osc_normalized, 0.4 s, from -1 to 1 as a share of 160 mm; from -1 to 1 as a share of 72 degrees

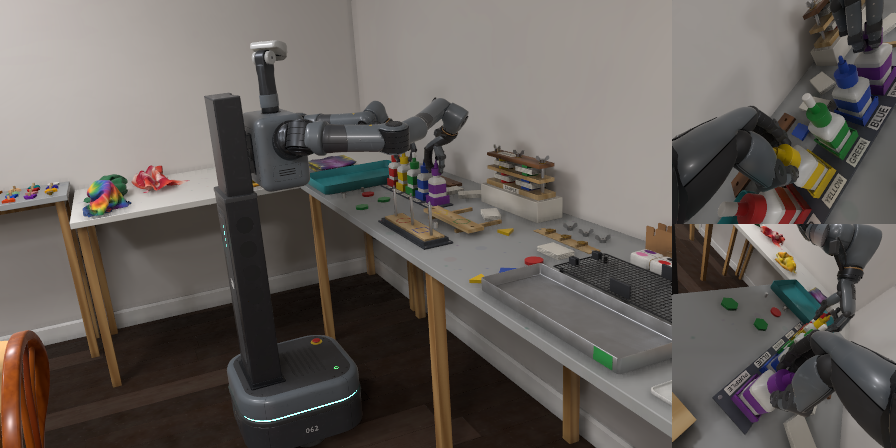R 608 -116 136, 1 -1 -100, -23 97 -1, 28, tips 16 23 124, 25 67 125, 6 68 124, -13 40 60. L 608 148 135, 0 1 -100, -93 38 0, 28, tips 17 -24 124, 25 -69 125, 6 -68 125, -13 -40 61. Base. Camera -482 -2172 669, 30 91 -29, 93 -34 -10

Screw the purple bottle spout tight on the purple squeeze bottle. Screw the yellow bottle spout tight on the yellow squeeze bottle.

[-0.007, 0.010, 0.000, -0.003, -0.002, -0.578, 0.71, 0.005, 0.008, -0.005, 0.000, 0.000, 0.000, 0.000, 0.000, 0.000, 0.000, 0.006, -0.009, 0.005, 0.012, -0.006, 0.003, 0.002, -0.567, 0.74, -0.004, -0.017, -0.004, -0.007, 0.010, -0.006, 0.000, 0.009, -0.004, 0.000, -0.006, -0.010, 0.000, 0.000, 0.000]
